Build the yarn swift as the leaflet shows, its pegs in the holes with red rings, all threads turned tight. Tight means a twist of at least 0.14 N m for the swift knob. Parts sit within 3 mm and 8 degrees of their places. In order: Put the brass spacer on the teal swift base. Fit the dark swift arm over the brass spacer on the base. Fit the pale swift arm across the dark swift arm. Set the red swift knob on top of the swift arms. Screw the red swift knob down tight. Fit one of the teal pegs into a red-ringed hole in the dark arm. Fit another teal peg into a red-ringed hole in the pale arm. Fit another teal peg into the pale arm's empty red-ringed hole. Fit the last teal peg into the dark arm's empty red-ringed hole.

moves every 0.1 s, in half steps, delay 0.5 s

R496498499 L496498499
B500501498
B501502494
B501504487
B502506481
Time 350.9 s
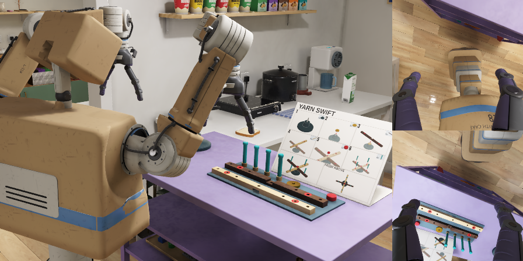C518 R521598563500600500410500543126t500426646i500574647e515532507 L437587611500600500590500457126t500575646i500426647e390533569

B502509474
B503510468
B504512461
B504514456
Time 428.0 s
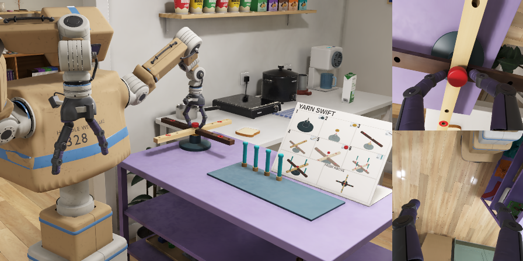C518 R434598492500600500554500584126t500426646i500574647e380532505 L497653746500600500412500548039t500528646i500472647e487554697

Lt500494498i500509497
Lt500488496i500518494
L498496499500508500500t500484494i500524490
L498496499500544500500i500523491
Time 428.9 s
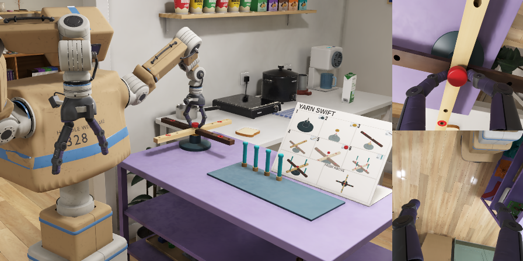C518 R434598493500600500554500584126t500426646i500574647e380532505 L497653746500600500424500565028t500522645i500478646e488555697

L496496499500608500500
L496496499500606500500
L497496497498606499500
L497496497498606499500
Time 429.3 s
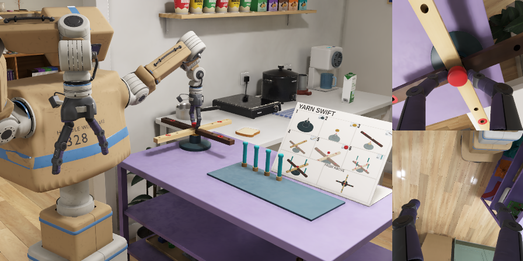C518 R434598493500600500554500584126t500426646i500574647e380532505 L497653746500600500482500598028t500523645i500478646e492559696

L497496497500606500500e506510500
L497494497500608500500e500498500
L497494497500608500500
L497496497500608500500e500500500
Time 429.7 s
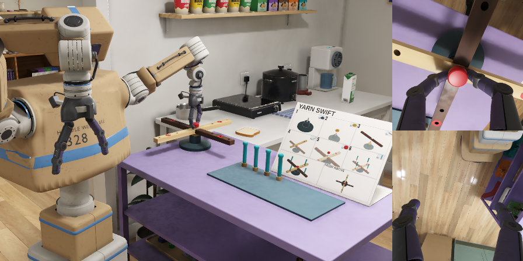C518 R434598493500600500554500584126t500426646i500574647e380532505 L497653746500600500565500576028t500523646i500479646e495564695

L497496497500608500500
L497494497498606499500e495494503
L496494499500606500500
L497496497500606500500e498496501
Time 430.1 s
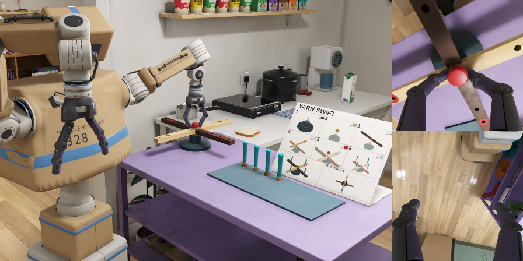C518 R434598493500600500554500584126t500426646i500574647e379532505 L497653747500600500598500517028t500523646i500479646e496565695

L497496497500608500500e498496501
L497494497498606499500e498498501
L494494498500606500500e500500500
L494496498500606500500
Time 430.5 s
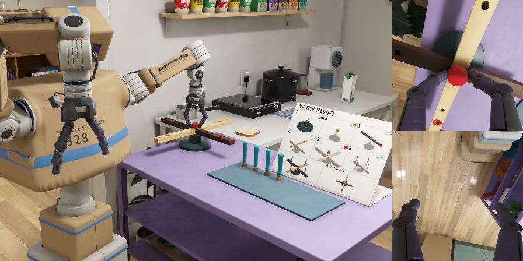C518 R434598493500600500554500584126t500426646i500574647e379532505 L497653747500600500575500434028t500523645i500478646e496565695

L496496499500606500500e499500502
L496494499500608500500
L494494498500608500500e504508501
L496496499500598500500e500502500
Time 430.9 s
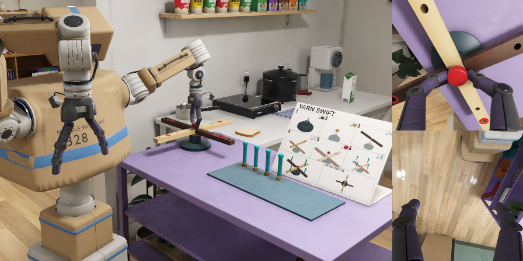C518 R434598493500600500554500584126t500426646i500574647e379532505 L497653746500600500507500400028t500522645i500478646e496565695

L496494499500562500500
L496494499500522500500
hold
hold
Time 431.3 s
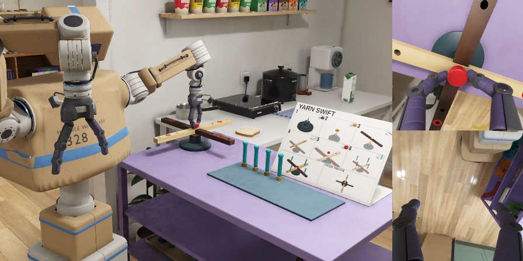C518 R434598493500600500554500584126t500426646i500574647e379532505 L497653746500600500441500419028t500522645i500478646e497566695

Lt500492497i500512496
L496494499500500500500t500501500i500501500
Lt500502500i500498500
Lt500504500i500496500
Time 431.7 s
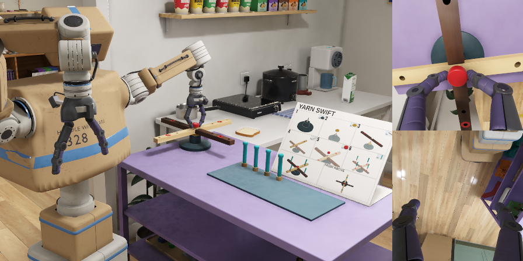C518 R434598492500600500554500584126t500426646i500574647e379532505 L497653746500600500421500438028t500522645i500478646e497566695

Lt500504500
Lt500502500
Lt500501500i500498500
Lt500501500i500499500
L498498499500476500500
L496498499500434500500
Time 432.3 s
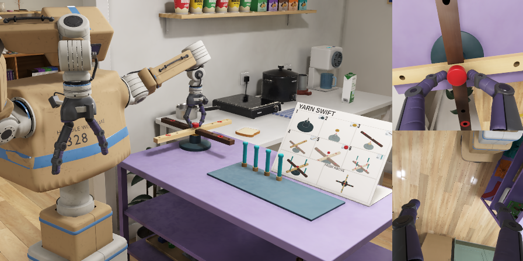C518 R434598492500600500554500584126t500426646i500574647e380532505 L497653746500600500421500438036t500526646i500474647e497566695

L496496499500406500500e487476503
L498496499500396500500
L498496499500394500500
L498498499500392500500
L498496499501392498500
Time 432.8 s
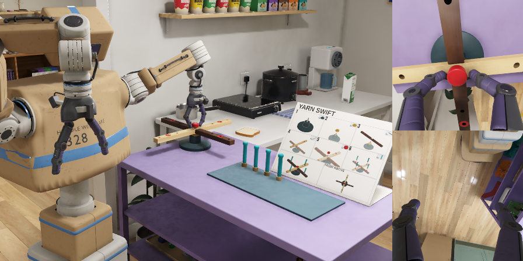C518 R434598493500600500554500584126t500426646i500574647e380532505 L497653746500600500430500428039t500528646i500472647e496565695

L496496499502394501500
L496496499500392500500e481476503
L498496499500392500500
L498496499500394500500
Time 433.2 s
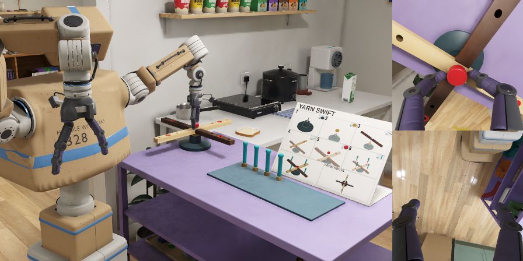C518 R434598493500600500554500584126t500426646i500574647e380532505 L497653746500600499510500400039t500528646i500472647e493560696

L498496501502394501500e491490502
L498498499500392500500e501500498
L498498499500392500500
L496496499500394500500e500500500
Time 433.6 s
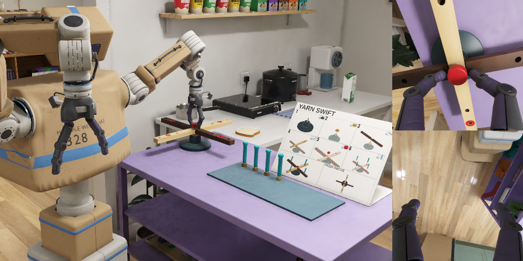C518 R434598492500600500554500584126t500426646i500574647e380532505 L497653746500600499578500437039t500528646i500472647e489556697

L496496499500394500500e505502497
L496496499500392500500
L498498499500392500500e500500500
L498498499500394500500e507506498
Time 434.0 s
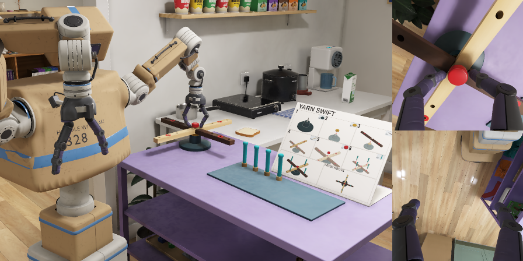C518 R434598492500600500554500584126t500426646i500574647e380532505 L497653746500600500600500500039t500528646i500472647e487554697

L498498499500394500500e507506498
L498496499500394500500e500500500
L496496499500394500500e500500500
L496496499500392500500e500502500
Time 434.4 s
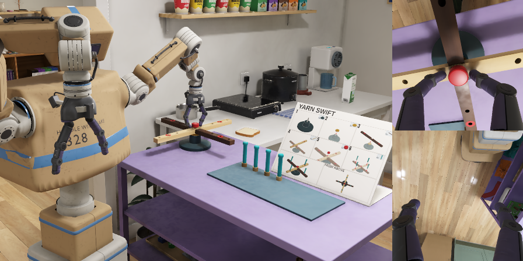C518 R434598493500600500554500584126t500426646i500574647e380532505 L497653746500600500570500571039t500528646i500472647e487554697

L498496499500394500500e500500500
L498496499500392500500e500500500
L498496499501392498500e502502501
L496498499501414498500e504504499
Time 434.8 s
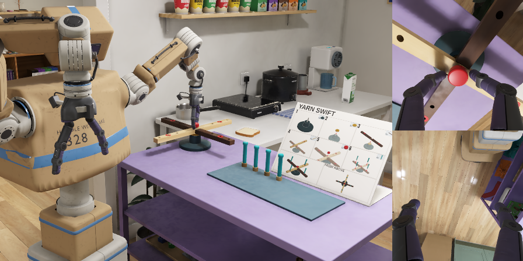C518 R434598493500600500554500584126t500426646i500574647e380532505 L497653746500600500499500600039t500528646i500472647e488554697

L496498499500458500500
L498498499500488500500
L498496501
Lt500496501i500505500
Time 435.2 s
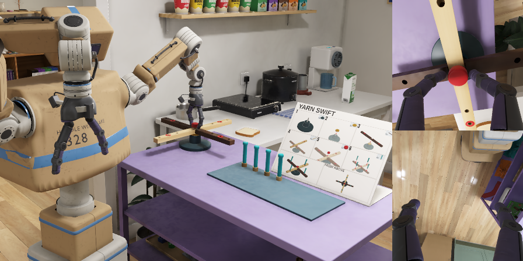C518 R434598493500600500554500584126t500426646i500574647e380532505 L497653746500600500422500563039t500528646i500472647e488554697

hold
Lt500496500i500505500
Lt500499499i500502499
Lt500493498i500510497
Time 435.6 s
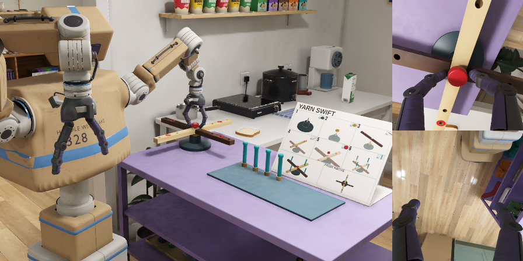C518 R434598493500600500554500584126t500426646i500574647e380532505 L497653746500600500412500547039t500528646i500472647e488554697

Lt500487496i500519493
Lt500484494i500524491
hold
L498496499500524500500t500484494i500524491
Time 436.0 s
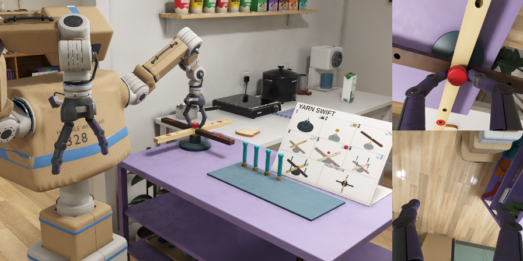C518 R434598493500600500554500584126t500426646i500574647e380532505 L497653746500600500412500547028t500522646i500478646e488554697

L498496499500566500500
L496496499500596500500
L496496499500604500500
L498496499500608500500
L499496498500608500500
L497496497500608500500
L496496499500608500500
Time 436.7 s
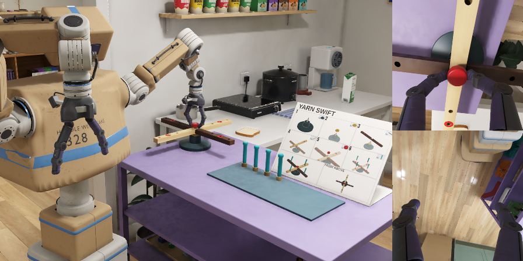C518 R434598493500600500554500584126t500426646i500574647e380532505 L497653746500600500438500578028t500522645i500478646e490557696

L496496499500608500500
L496496499500608500500
L497496497500606500500e504508499
L497496497500606500500e500500500
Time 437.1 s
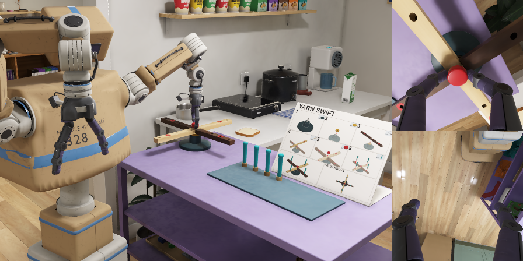C518 R434598493500600500554500584126t500426646i500574647e379532505 L497653746500600500502500600028t500523645i500478646e494561695

L497496497498608499500e499502502
L496496499498608499500e498498501
L496496499500606500500
L497496497501608498500e501500498
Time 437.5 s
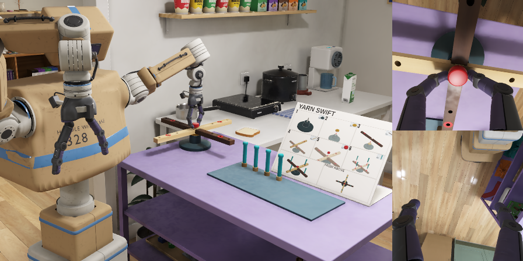C518 R434598493500600500554500584126t500426646i500574647e379532505 L497653747500600500572500569028t500523645i500478646e496565695

L497496497500606500500
L497496497500606500500e498496499
L497496497500606500500e498494501
L497496497500608500500e498496501
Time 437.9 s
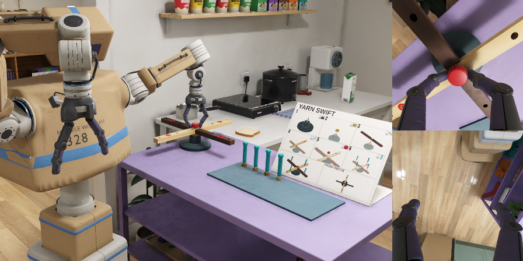C518 R434598493500600500554500584126t500426646i500574647e379532505 L497653747500600500599500487028t500523645i500478646e496565695

L496496499500608500500e500500500
L496494499500606500500e499502502
L496496499500608500500e499500502
L494496498500606500500
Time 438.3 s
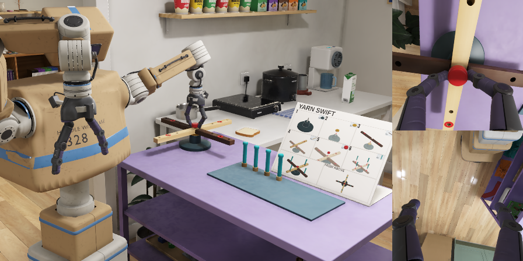C518 R434598493500600500554500584126t500426646i500574647e379532505 L497653747500600500569500428028t500522645i500478646e496565695

L496494499500606500500e504510501
L496496499500606500500e499502502
L496496499500582500500
L496494499500544500500
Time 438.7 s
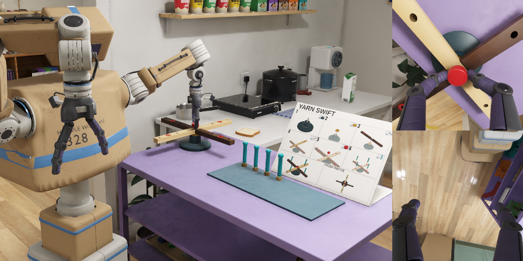C518 R434598493500600500554500584126t500426646i500574647e379532505 L497653746500600500487500401028t500522645i500478646e496565695

hold
hold
hold
Lt500492498i500513496
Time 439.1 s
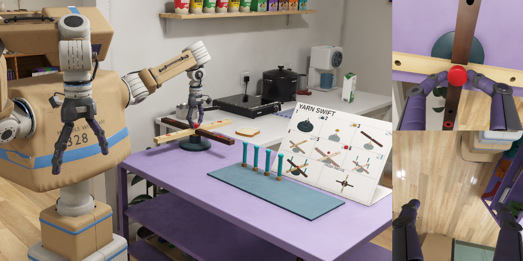C518 R434598492500600500554500584126t500426646i500574647e379532505 L497653746500600500428500430028t500522645i500478646e497566695

Lt500501500i500501500
Lt500502500i500498500
L496496499t500504500i500496500
hold
hold
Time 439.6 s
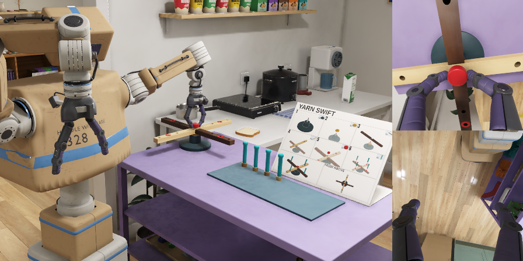C518 R434598492500600500554500584126t500426646i500574647e379532505 L497653746500600500421500438030t500523646i500477647e497567695

Li500499500
Lt500501500i500499500
L498496499500476500500
L498496499500436500500t500501500
L498498499500406500500t500501500e487476501
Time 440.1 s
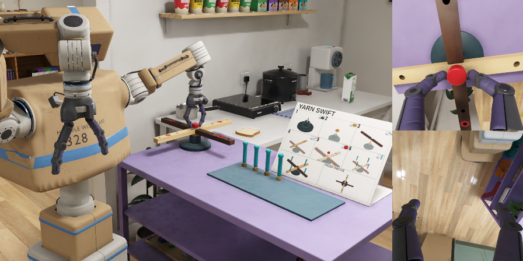C518 R434598492500600500554500584126t500426646i500574647e380532505 L497653746500600500422500438037t500527646i500473647e497567695

L496498499500396500500
L496496499500392500500
L498496499500392500500
L498496499500392500500
L498496499500392500500
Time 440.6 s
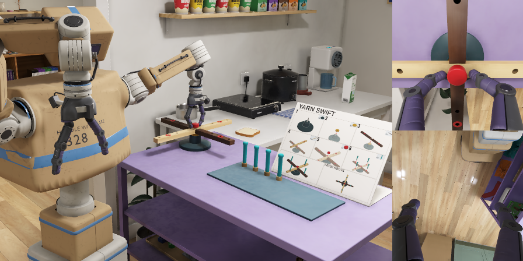C518 R434598493500600500554500584126t500426646i500574647e380532505 L497653746500600500452500412039t500528646i500473647e495564695

L496496499502392501500
L496496499502394501500e481476503
L498496499500394500500
L498496501501394498500e488488505
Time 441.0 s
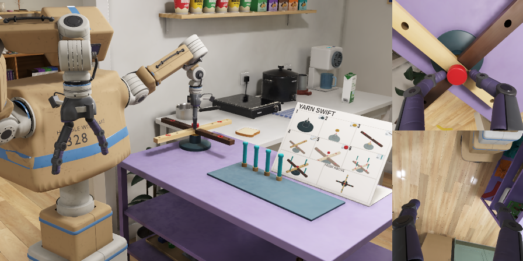C518 R434598492500600500554500584126t500426646i500574647e380532505 L497653746500600500519500402039t500528646i500472647e492560696

L496498501500394500500e500498500
L498498499500392500500e501500498
L499498498500392500500e501502498
L499496498500394500500e502502499
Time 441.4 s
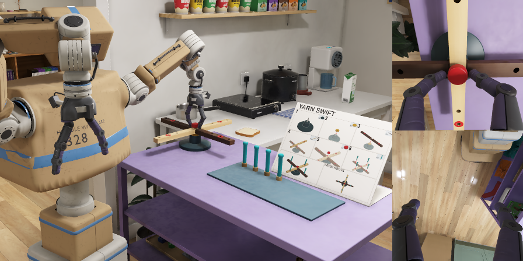C518 R434598492500600500554500584126t500426646i500574647e380532505 L497653746500600500583500445039t500528646i500472647e488555697

L496496499500394500500e500500500
L496496501500392500500e500500500
L498496499500392500500e502502501
L498496499500394500500e500500500
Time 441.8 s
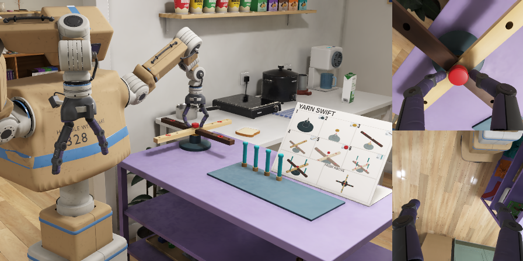C518 R434598492500600500554500584126t500426646i500574647e380532505 L497653746500600500596500529039t500528646i500472647e488554697

L498498499500394500500e500500500
L498498499500392500500e502502501
L498496499500394500500e500500500
L496496499500392500500e500500500
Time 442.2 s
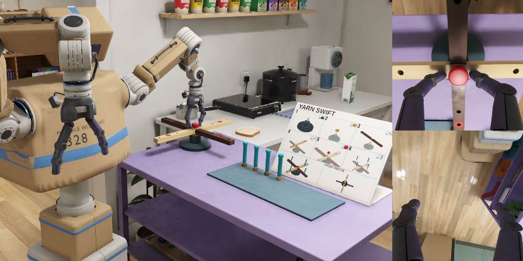C518 R434598492500600500554500584126t500426646i500574647e380532505 L497653746500600500555500583039t500528646i500472647e488554697

L496496499500390500500e502502501
L498498501501392498500e500500500
L498498499501416498500
L496496499500458500500
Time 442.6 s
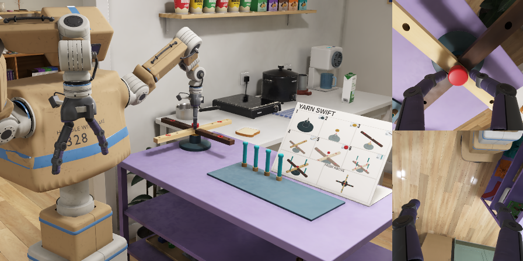C518 R434598493500600500554500584126t500426646i500574647e380532505 L497653746500600500471500596039t500528646i500472647e488554697

hold
hold
Lt500495500i500505500
hold
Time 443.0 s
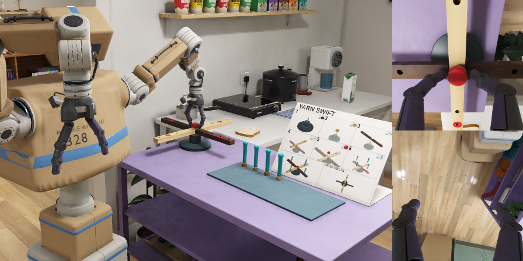C518 R434598493500600500554500584126t500426646i500574647e380532505 L497653746500600500417500556039t500528646i500472647e487554697

Li500505500
Li500502500
Lt500495498i500510497
Lt500488496i500519493
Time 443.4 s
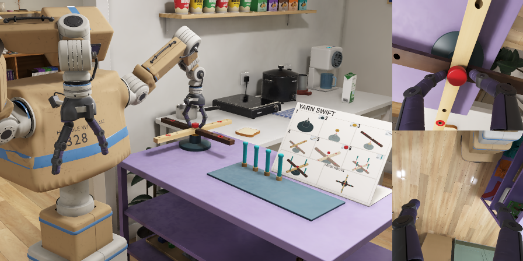C518 R434598492500600500554500584126t500426646i500574647e380532505 L497653746500600500412500547038t500527646i500473647e487553697

L498498499t500484494i500525490
hold
L498496499500524500500
L498496499500566500500t500485495
L498496499500596500500
L498496499500608500500
L498496499500608500500
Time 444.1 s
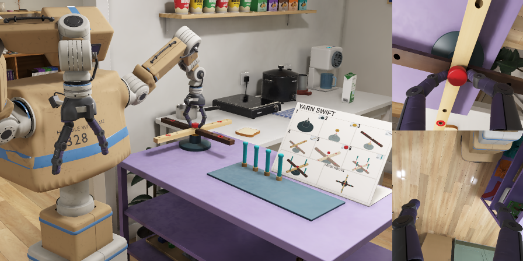C518 R434598493500600500554500584126t500426646i500574647e380532505 L497653746500600500412500547028t500522645i500478646e487553697

L498496499498606499500
L498496499498608499500
L498496499501606498500
L497496497501606498500
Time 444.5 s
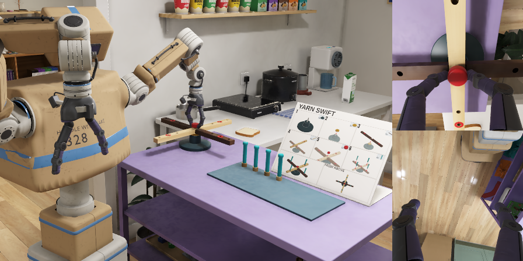C518 R434598493500600500554500584126t500426646i500574647e380532505 L497653746500600500455499589028t500523645i500478646e490557696

L497496497500608500500
L499496498500606500500
L497496497500608500500e504508501
L497496497500606500500e499500502
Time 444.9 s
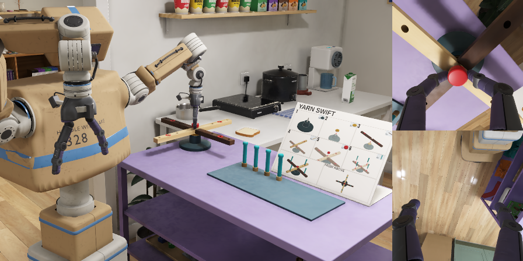C518 R434598493500600500554500584126t500426646i500574647e380532505 L497653747500600500531500595028t500523645i500478646e494561695

L497496497500608500500e499500502
L497496497500606500500e499502502
L497496497500606500500e499502502
L497496497499608502500e500500500
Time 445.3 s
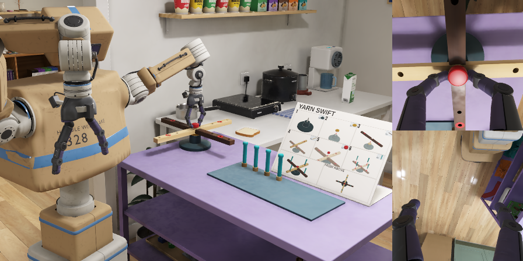C518 R434598493500600500554500584126t500426646i500574647e380532505 L497653747500600501589500545028t500523645i500479646e496565695

L497496497499606502500e499500502
L497496497500606500500e498496501
L495496496500608500500e498498501
L495496496500608500500e500500500
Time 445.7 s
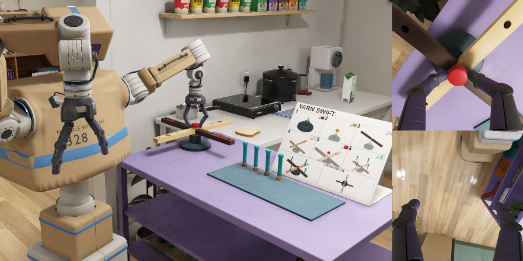C518 R434598493500600500554500584126t500426646i500574647e380532505 L497653747501600501595500468028t500523645i500478646e496565695

L494496498500608500500e501504502
L494496498500608500500e501504502
L494496498499606502500e498498501
L494496498499606502500
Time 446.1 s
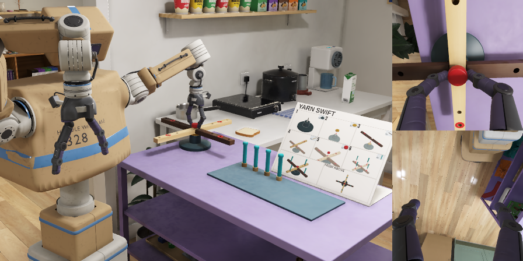C518 R434598493500600500554500584126t500426646i500574647e380532505 L497653747500600500554500416028t500522645i500478646e496565695

L494494498500606500500
L496494501500582500500
L496496501500540500500e502504499
hold
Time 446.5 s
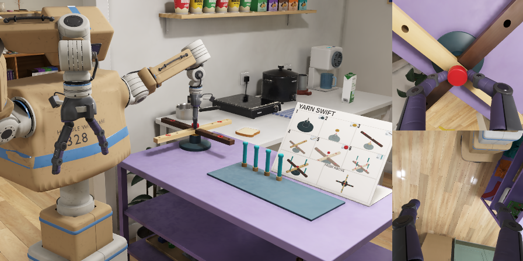C518 R434598492500600500554500584126t500426646i500574647e379532505 L497653746500600500467500405028t500522645i500478646e496565695

hold
hold
Lt500492497i500512496
Lt500499500i500501500
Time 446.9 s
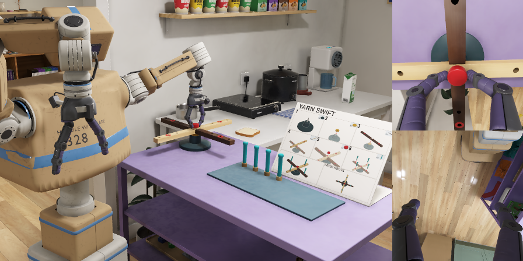C518 R434598492500600500554500584126t500426646i500574647e379532505 L497653746500600500422500437028t500522645i500478646e497568695

Lt500502500i500498500
Lt500504500i500496500
Lt500504500
Lt500502500
L499496498t500501500
Lt500501500i500499500
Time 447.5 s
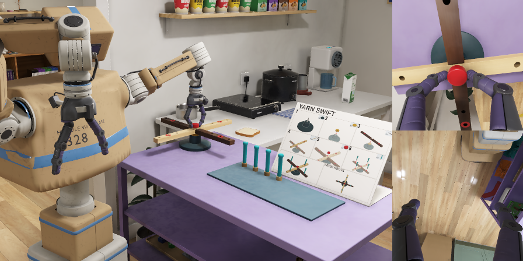C518 R434598492500600500554500584126t500426646i500574647e379532505 L497653746500600500422500438032t500524646i500475647e497567695

L498496499500476500500
L498498499500436500500t500501500
L498498499500404500500
L496496499500396500500
L496496499500394500500e485472500
